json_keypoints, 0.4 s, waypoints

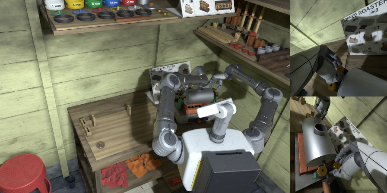R 772 -311 229, 0 0 -100, 65 76 0, 24, tips 15 30 134, 26 70 135, 7 71 135, -11 44 71. L 739 -29 229, 0 0 -100, -48 -88 0, 26, tips 15 -29 134, 26 -70 135, 7 -72 135, -11 -44 71. Base. Camera -679 480 1202, 81 -14 -58, -12 -99 7
{"right": {"points": [772.1, -311.5, 349.1, 757.7, -328.4, 229.1, 786.3, -294.5, 229.1], "thumb": [15.1, 30.0, 134.4], "index": [26.1, 69.6, 135.3], "middle": [7.1, 71.4, 135.2], "ring": [-11.1, 43.6, 71.5]}, "left": {"points": [738.5, -29.3, 348.6, 727.6, -48.8, 228.5, 749.5, -8.9, 228.7], "thumb": [15.1, -29.3, 134.1], "index": [25.8, -70.4, 135.0], "middle": [7.0, -71.6, 135.1], "ring": [-10.7, -43.7, 71.0]}, "base": [0.0, 0.0, 0.000]}

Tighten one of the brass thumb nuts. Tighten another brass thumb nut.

{"right": {"points": [771.7, -311.3, 349.4, 763.5, -321.2, 229.4, 780.0, -301.7, 229.4], "thumb": [15.9, 36.4, 133.8], "index": [25.1, 65.9, 135.3], "middle": [7.1, 66.4, 134.9], "ring": [-11.1, 43.7, 71.6]}, "left": {"points": [738.2, -28.9, 349.0, 728.1, -47.1, 228.9, 748.5, -10.1, 229.0], "thumb": [15.1, -28.3, 134.1], "index": [25.9, -68.1, 135.4], "middle": [6.5, -65.7, 135.2], "ring": [-10.8, -43.9, 70.4]}, "base": [-0.1, 0.0, 0.000]}
